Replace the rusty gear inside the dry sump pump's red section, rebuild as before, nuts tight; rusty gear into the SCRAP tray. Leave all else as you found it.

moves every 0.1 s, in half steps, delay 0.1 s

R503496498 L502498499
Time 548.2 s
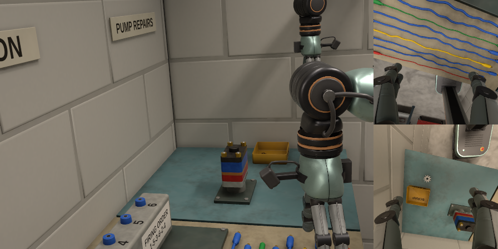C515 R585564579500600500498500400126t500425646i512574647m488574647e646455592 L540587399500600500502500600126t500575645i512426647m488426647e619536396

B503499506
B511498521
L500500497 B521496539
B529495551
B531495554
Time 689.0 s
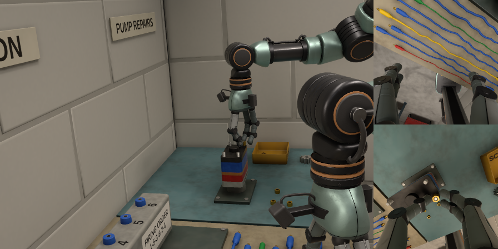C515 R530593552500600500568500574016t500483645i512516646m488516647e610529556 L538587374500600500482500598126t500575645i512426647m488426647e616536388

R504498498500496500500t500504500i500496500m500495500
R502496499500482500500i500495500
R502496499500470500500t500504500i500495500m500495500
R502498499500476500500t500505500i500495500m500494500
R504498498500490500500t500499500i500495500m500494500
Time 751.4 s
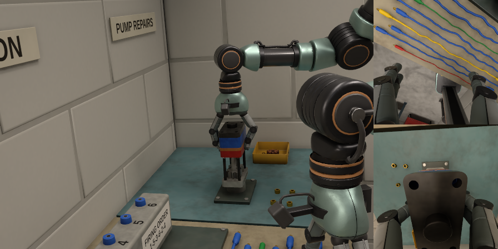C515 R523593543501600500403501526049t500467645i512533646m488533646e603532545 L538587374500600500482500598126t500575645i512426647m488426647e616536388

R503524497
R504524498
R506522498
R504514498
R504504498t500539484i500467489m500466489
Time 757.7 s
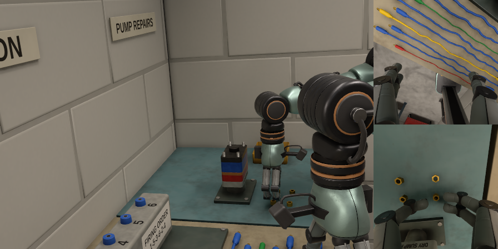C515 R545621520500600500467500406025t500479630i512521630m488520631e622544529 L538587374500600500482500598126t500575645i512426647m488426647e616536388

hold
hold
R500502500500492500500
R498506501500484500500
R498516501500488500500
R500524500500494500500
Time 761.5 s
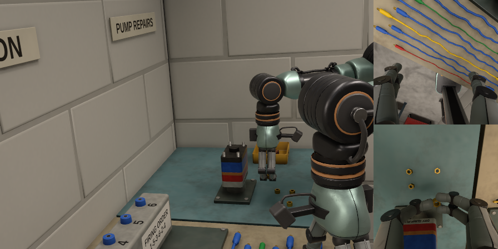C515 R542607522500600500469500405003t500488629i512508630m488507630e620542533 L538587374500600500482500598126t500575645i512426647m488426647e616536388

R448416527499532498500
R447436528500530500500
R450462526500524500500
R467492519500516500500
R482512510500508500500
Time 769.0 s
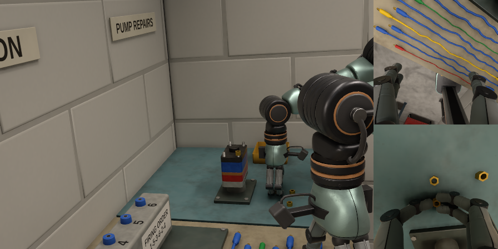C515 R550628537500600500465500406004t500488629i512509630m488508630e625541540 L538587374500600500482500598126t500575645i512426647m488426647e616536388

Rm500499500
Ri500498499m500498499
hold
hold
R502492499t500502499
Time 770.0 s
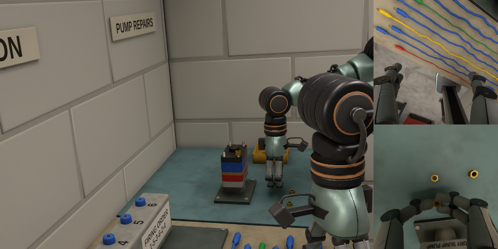C515 R550620537500600500464500407003t500488629i512508630m488508630e626540543 L538587374500600500482500598126t500575645i512426647m488426647e616536388

R472398516500522500500t500503499
R457398525500534500500m500497499
R438400538500546500500
R424412546500552500500
R419438550500550500500
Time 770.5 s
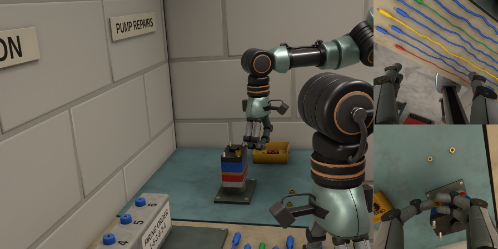C515 R538594544500600500438500421003t500488629i512508630m488508630e620533555 L538587374500600500482500598126t500575645i512426647m488426647e616536388

R423464549500544500500
R438490538500534500500
R458508525500524500500
R481520512
R495522504
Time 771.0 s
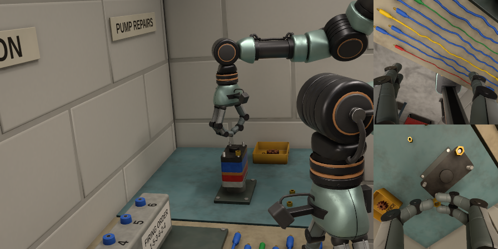C515 R521591555501600499416500446003t500488629i512508630m488508630e601528552 L538587374500600500482500598126t500575645i512426647m488426647e616536388

R502514499501500502500
hold
hold
hold
hold
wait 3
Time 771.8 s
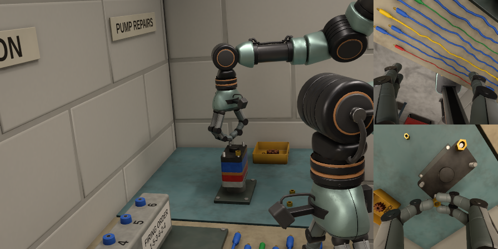C515 R521593555500600500416500446003t500488629i512508630m488508630e601528551 L538587374500600500482500598126t500575645i512426647m488426647e616536388

R504502498
R504508498
R503512497
R503512497
hold
R502500499t500502499m500498499
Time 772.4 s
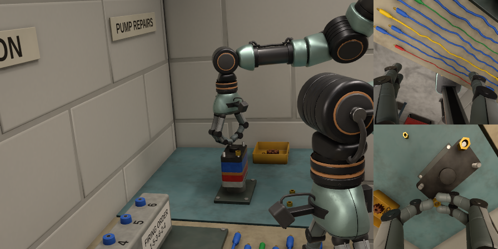C515 R521595554500600500416500446003t500488629i512508630m488508630e601529550 L538587374500600500482500598126t500575645i512426647m488426647e616536388

hold
Ri500499500
Rt500502499m500499499
Rt500501500m500499500
Rt500499500i500501500m500501500
Rt500498500i500502500m500502500
Rt500497500i500504500m500504500
Rt500496500i500505500m500505500
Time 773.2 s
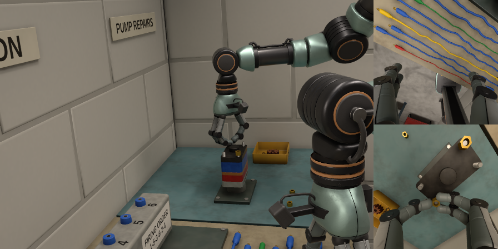C515 R521596554500600500416500446007t500486630i512509631m488509631e601529550 L538587374500600500482500598126t500575645i512426647m488426647e616536388

R504496498t500492500i500509500m500510500
R504490498t500495500m500508500
R504482500t500498500
R502468499
R502458499
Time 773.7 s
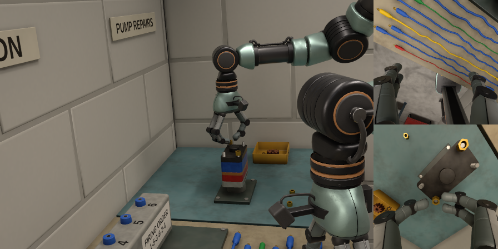C515 R521593554500600500416500446022t500479630i512518631m488519631e601528551 L538587374500600500482500598126t500575645i512426647m488426647e616536388

R502464499
R504476498
R504486498
hold
hold
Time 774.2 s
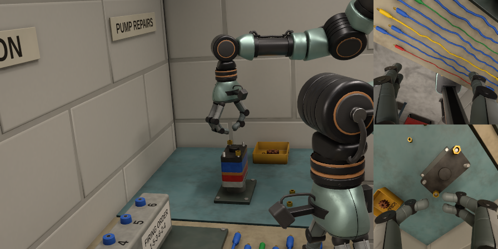C515 R521587554500600500416500446022t500480630i512519631m488519631e601527553 L538587374500600500482500598126t500575645i512426647m488426647e616536388

hold
Rt500494506i500507506m500506506
Rt500479515i500523515m500523515
Rt500463516i500542516m500542516
Rt500456509i500546509m500546509
Rt500467501i500531501
Rt500481498i500515498m500515498
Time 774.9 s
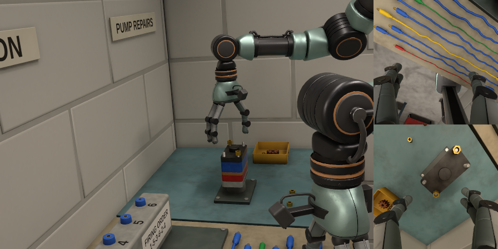C515 R521587554500600500416500446112t500437648i512566649m488565649e601527554 L538587374500600500482500598126t500575645i512426647m488426647e616536388

hold
hold
R502498499501488502500t500504500i500497500m500497500
R502496499501476502500t500512500i500488500m500489500
R502496499500462500500m500489500
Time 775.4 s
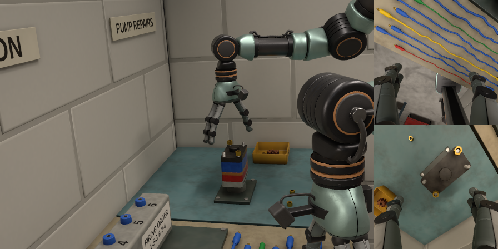C515 R521587554500600500420500441126t500428646i512571647m488571647e601527554 L538587374500600500482500598126t500575645i512426647m488426647e616536388

R504496498500452500500t500510499i500490499m500490499
R504496498500450500500t500507499i500490499m500490499
R502494499500448500500t500506500i500489500m500490500
R502494499500448500500t500506500i500488500m500489500
R502496499500448500500t500506500i500488500m500488500
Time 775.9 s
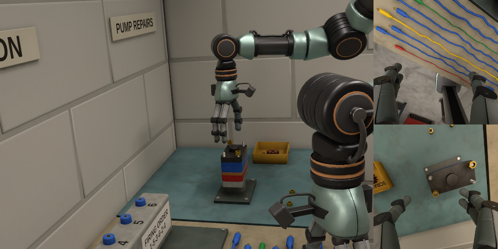C515 R521586554500600500453500412093t500442646i512552647m488553647e601527554 L538587374500600500482500598126t500575645i512426647m488426647e616536388

R502496499500448500500t500508500i500488500m500489500
R502494499500448500500t500508500i500488500m500488500
R504494498500450500500t500509500i500488500m500488500
R502494499500450500500t500509500i500488500m500488500
R502496499500448500500t500509500i500488500m500488500
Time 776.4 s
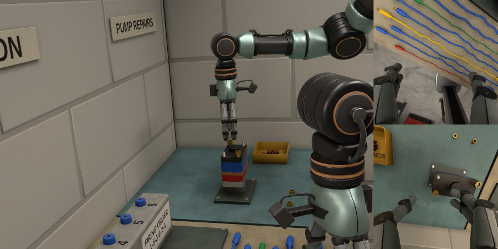C515 R521586554500600499500499400064t500454646i512534647m488535647e601527554 L538587374500600500482500598126t500575645i512426647m488426647e616536388

R502496499501448502500t500509500i500488500m500488500
R503496497501450502500t500512500i500488500m500487500
R504494498500448500500t500512500i500495500m500493500
R502494499500448500500t500512500i500494500m500494500
R502496499500448500500t500513500m500496500
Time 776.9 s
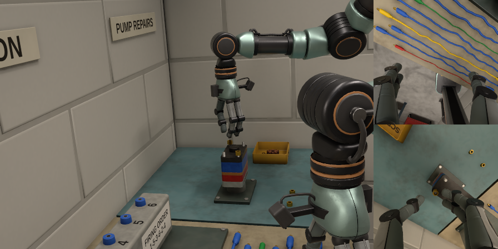C515 R521585554500600500547500412032t500470646i512520647m488519647e601527554 L538587374500600500482500598126t500575645i512426647m488426647e616536388

R502496499500448500500t500504499i500496499m500496499
R502496499500448500500t500515494i500487495m500487495
R502496499500450500500t500503499i500498499m500498499
R504502498500454500500t500512497i500493498m500493498
R504518498501466502500t500497503i500506503m500506503
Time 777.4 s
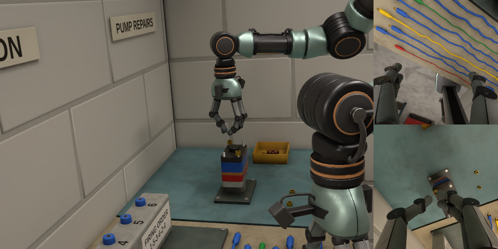C515 R521585555500600500582499443009t500485643i512511644m488511645e601526554 L538587374500600500482500598126t500575645i512426647m488426647e616536388

R504532498501480502500t500502500i500500501m500499500
R501532497t500495503i500506502m500506502
R502520499500498500500m500504501
R502508499t500497501
Rt500499500
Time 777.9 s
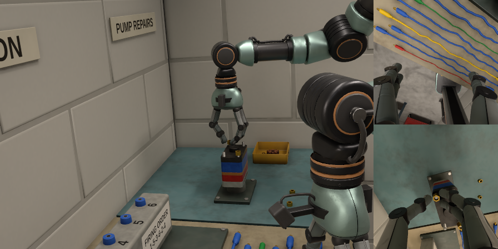C515 R521592554500600500589500455015t500483646i512515647m488515647e601528551 L538587374500600500482500598126t500575645i512426647m488426647e616536388

hold
hold
Rt500505500i500495500m500495500
hold
Rt500505500i500494500m500495500
Rt500501500i500494500m500495500
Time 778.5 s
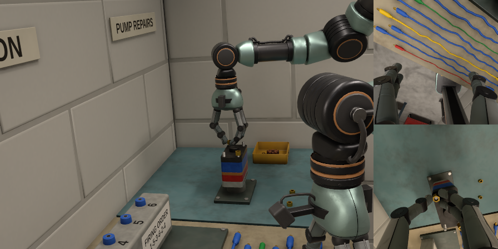C515 R521592554500600500589500454009t500486646i512512647m488512647e601528551 L538587374500600500482500598126t500575645i512426647m488426647e616536388

R504498498500502500500i500494500m500495500
R504498498500510500500i500497500m500494500
R504496498500538500500t500503499i500498499m500498499
R502496499500568500500t500508497i500496498m500497498
R502498499500590500500t500511496i500494497m500495497
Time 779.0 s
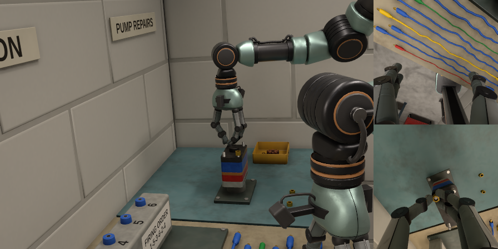C515 R521592554500600500578500438004t500486646i512508647m488507647e601528552 L538587374500600500482500598126t500575645i512426647m488426647e616536388

R504498498500604500500
R504496498500610500500t500510496i500493497
R503496497502612499500m500494498
R503496497502612499500t500511495i500492497m500493497
R503496497500612500500t500512494i500491496m500492496
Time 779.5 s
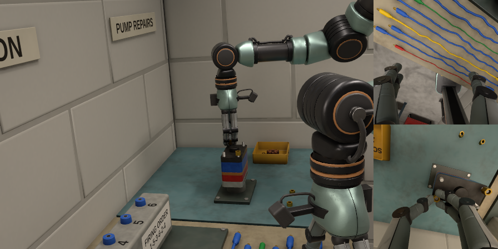C515 R521592555501600500492500400001t500489645i512507646m488506646e601528551 L538587374500600500482500598126t500575645i512426647m488426647e616536388

R503496497501612502500t500513494
R503496497501612502500
R502496495500610500500m500493497
R502496495500612500500
R500496496501610502500
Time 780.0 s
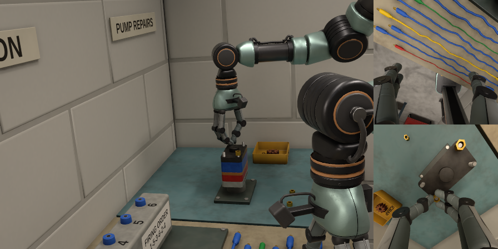C515 R521592555501600500410501456000t500489645i512506646m488506646e601528551 L538587374500600500482500598126t500575645i512426647m488426647e616536388

R500496496501614502500
R501496497500612500500
R501496497500612500500
R499496498501612502500
R499496498501610502500
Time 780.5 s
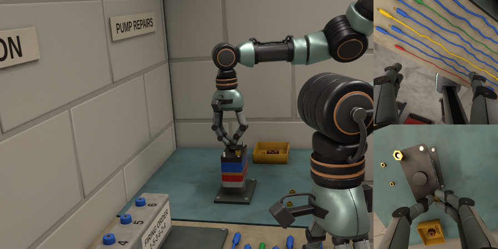C515 R522592554501600500416501555000t500489645i512506646m488506646e601528551 L538587374500600500482500598126t500575645i512426647m488426647e616536388

R499496498501614502500
R499496498500612500500
R500496500500610500500
R500496500500612500500
R500496500501610502500
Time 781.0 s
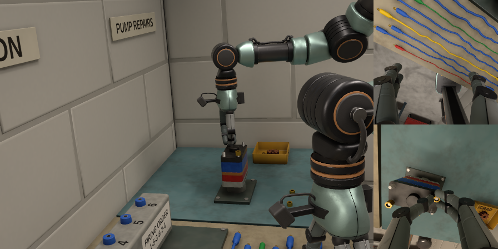C515 R521592554500600500506500600000t500489645i512506646m488506646e601528551 L538587374500600500482500598126t500575645i512426647m488426647e616536388

R502496499501612502500
R502496499500612500500
R502496499500608500500
R502496499502600499500
R504496498500584500500
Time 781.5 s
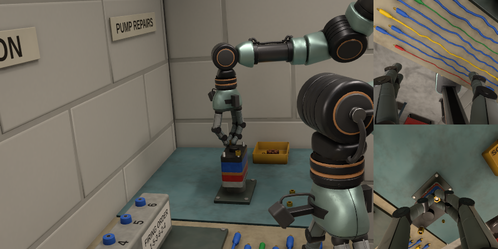C515 R521592554500600500588500547000t500489645i512506646m488507646e601528551 L538587374500600500482500598126t500575645i512426647m488426647e616536388

R504496498500550500500t500509496i500495498m500495498
hold
R504496498500502500500
hold
Rt500507497i500496498m500496498
Rt500502499i500499499m500499499
R504494498500492500500t500499500i500501500m500501500
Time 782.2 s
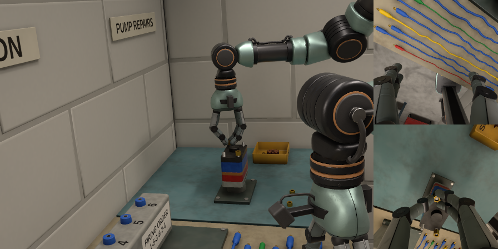C515 R521592554500600500598500518001t500489645i512507646m488507646e601528551 L538587374500600500482500598126t500575645i512426647m488426647e616536388

R504494498500462500500t500498500i500502500m500502500
R504494498500430500500t500497500i500503500m500503500
R504494498500406500500t500496500i500504500m500504500
R504496498500394500500t500495500i500508500m500508500
R504498498500386500500t500497500i500506500m500507500
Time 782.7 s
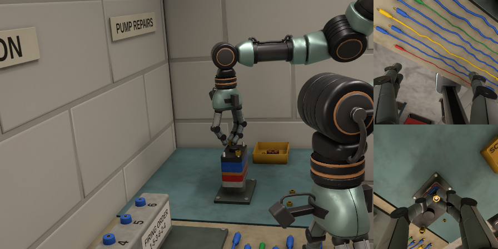C515 R521592554500600500580500560009t500485646i512511647m488510646e601528551 L538587374500600500482500598126t500575645i512426647m488426647e616536388

R503498497500386500500t500499500m500504500
R504498498500386500500t500501500i500501500
R504496498500386500500
R502496499498384501500
R502498499498386501500
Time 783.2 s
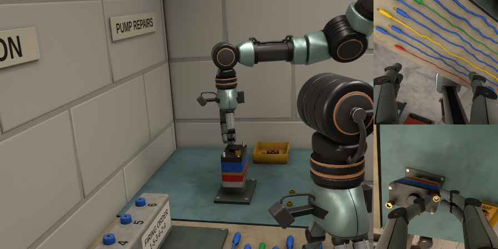C515 R521592554500600500487500599017t500483646i512516647m488516646e601528551 L538587374500600500482500598126t500575645i512426647m488426647e616536388

R503498501500386500500
R504498500500386500500
R504496498500386500500
R504496498500386500500
R502498499500386500500
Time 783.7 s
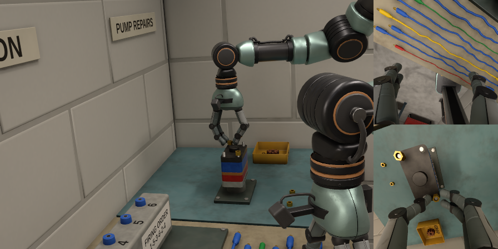C515 R521592554500600500407500536016t500483646i512516647m488516646e601528551 L538587374500600500482500598126t500575645i512426647m488426647e616536388

R502498499500386500500
R502498499500386500500
R502496499500386500500
R503498501500386500500
R502496499500388500500
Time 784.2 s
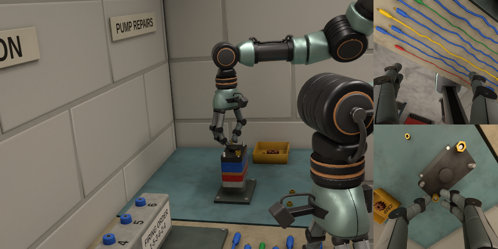C515 R521592554500600500423500436016t500483646i512516647m488516646e601528551 L538587374500600500482500598126t500575645i512426647m488426647e616536388

R502498499500384500500
R502498499500386500500
R502498499500384500500
R501496497500388500500
R501496497500398500500
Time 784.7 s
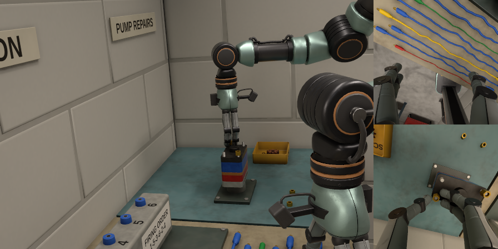C515 R521592555500600500529500404016t500483646i512516647m488516646e601528551 L538587374500600500482500598126t500575645i512426647m488426647e616536388

R502498499500414500500
R504500498500442500500
R504500498500470500500
R504500498500488500500
R502498499
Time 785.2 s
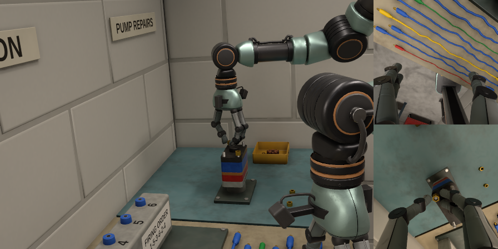C515 R521592554500600500576500435016t500483646i512516647m488516646e601528551 L538587374500600500482500598126t500575645i512426647m488426647e616536388

hold
hold
R502498499500506500500t500504500i500496500m500497500
R502498499500510500500t500505500i500495500m500496500
Rt500505500i500495500m500496500
R504496498500504500500t500505500i500495500m500496500
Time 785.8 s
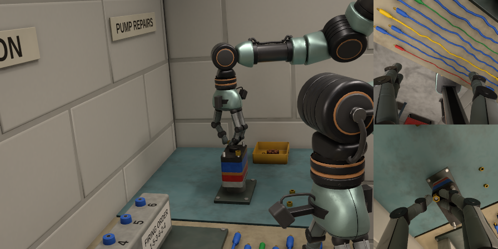C515 R521592554500600500573500432011t500486646i512513647m488514646e600528551 L538587374500600500482500598126t500575645i512426647m488426647e616536388

R504496498500504500500t500500499i500495500m500496500
R504498498500510500500t500500499i500495500m500496500
R504498498501538502500i500500499m500496500
R504496498501570502500m500496500
R504496498500592500500m500496500
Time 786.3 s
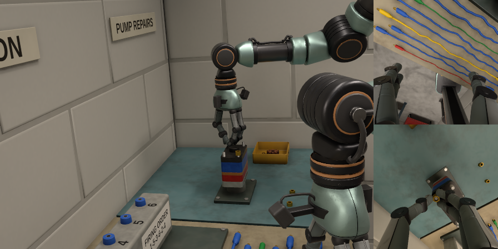C515 R521592555500600500563500422005t500486646i512508647m488509646e601528551 L538587374500600500482500598126t500575645i512426647m488426647e616536388

R504498498500606500500t500504499i500496499m500499499
R504498498500614500500t500508497i500492498m500496498
R504498498500614500500t500512495i500490497m500493497
R504496498500616500500t500513494i500491497m500492496
R503496497500614500500m500491496
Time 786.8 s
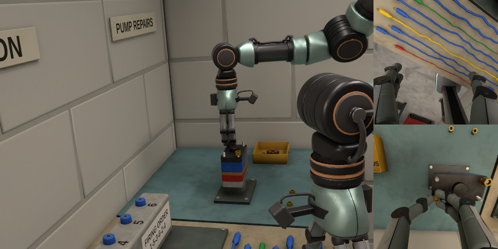C515 R521592555500600500472500404002t500488645i512506646m488507646e601528551 L538587374500600500482500598126t500575645i512426647m488426647e616536388

R501496497500614500500
R501496497501616502500t500512495
R501496497501614502500
R501496497500612500500
R501496497500616500500
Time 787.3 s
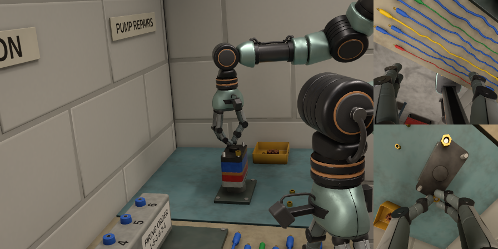C515 R521592554500600500402500478000t500488645i512505646m488506646e601528551 L538587374500600500482500598126t500575645i512426647m488426647e616536388

R501496497500616500500
R501496497500614500500
R501496497500614500500
R501496497502616499500
R501496497502614499500
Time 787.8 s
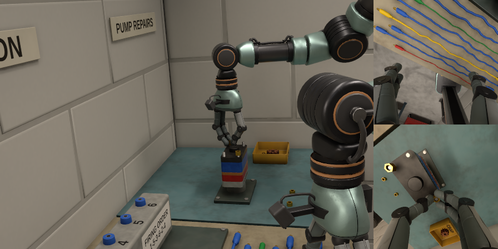C515 R521592554500600500442501582000t500488645i512505646m488506646e601528551 L538587374500600500482500598126t500575645i512426647m488426647e616536388

R502496499501614502500
R502496499501612502500
R502496499500616500500
R502496499500618500500
R502496499500614500500
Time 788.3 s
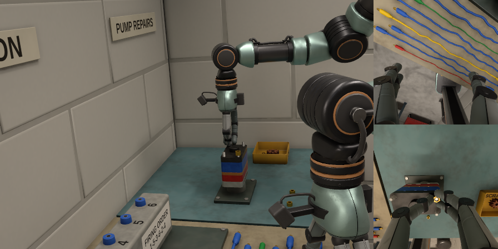C515 R521593554500600500544500590000t500489645i512505646m488507646e601528551 L538587374500600500482500598126t500575645i512426647m488426647e616536388

R502496499500612500500
R502496499500602500500
R504496498500586500500
R504496498500552500500t500508497i500496499m500494497
R504496498500518500500
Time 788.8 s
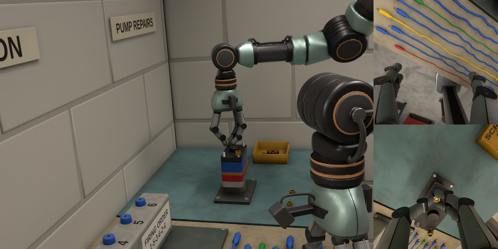C515 R521593554500600499598500521000t500489645i512505646m488507646e601528551 L538587374500600500482500598126t500575645i512426647m488426647e616536388

hold
Ri500496498
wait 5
R506494498t500504498i500498499m500497499
R506494498500492500500t500501500i500500501m500500501
R503492497500462500500t500499500i500502500m500502500
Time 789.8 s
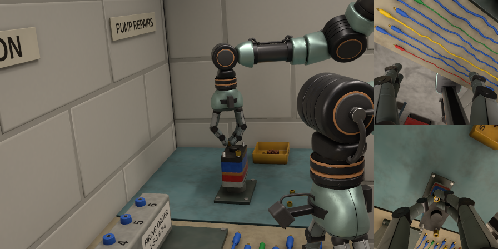C515 R521592554500600499598500518001t500488645i512506646m488507646e601528551 L538587374500600500482500598126t500575645i512426647m488426647e616536388

R503490497500430500500t500498500i500503500m500503500
R505492496501406502500t500497499i500504499m500504499
R504496498501392502500t500495500i500507500m500507500
R504498498500388500500t500496500i500508500
R502498499500388500500t500499500i500506500
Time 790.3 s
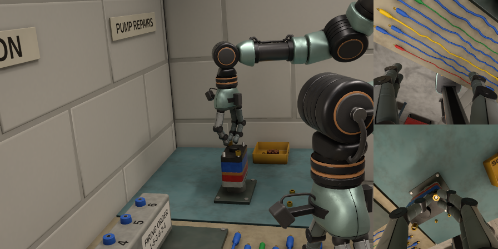C515 R521591554500600500565500576011t500484645i512511646m488512646e601528552 L538587374500600500482500598126t500575645i512426647m488426647e616536388

R502498499500384500500i500502500
R504498498500384500500
R504498498500388500500
R504498498500384500500
R504496498500386500500
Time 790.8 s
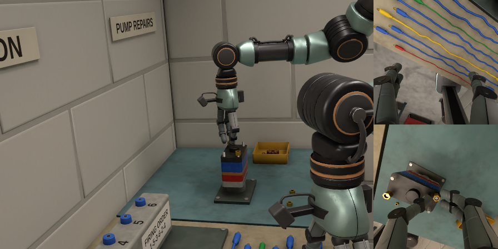C515 R521592554500600500466500594017t500482645i512516646m488516646e601528551 L538587374500600500482500598126t500575645i512426647m488426647e616536388

R504496498500388500500
R503498501500388500500
R503498501500384500500
R503496501500386500500
R502496499500388500500
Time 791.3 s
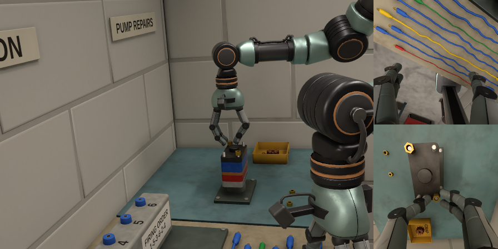C515 R521592554500600500401500516016t500482645i512516646m488516646e601528552 L538587374500600500482500598126t500575645i512426647m488426647e616536388

R502498499500384500500
R502498499500384500500
R502498499500384500500
R502496499500386500500
R502496499500384500500
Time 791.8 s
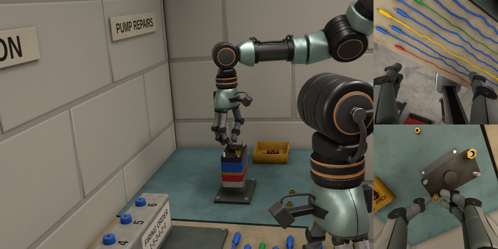C515 R521592554500600500437500422016t500482645i512516646m488516646e601528552 L538587374500600500482500598126t500575645i512426647m488426647e616536388

R502496499500386500500
R502498499500386500500
R502498499500390500500
R501498497500396500500
R503498497500414500500
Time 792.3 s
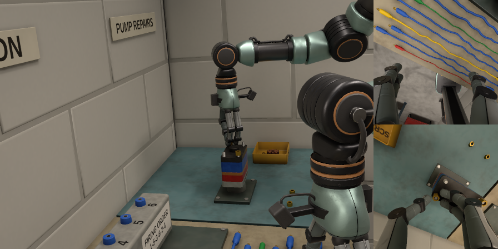C515 R521592555500600500538500408016t500482645i512516646m488516646e601528552 L538587374500600500482500598126t500575645i512426647m488426647e616536388

R504500498500440500500
R504502498500472500500
R502502499500490500500
hold
hold
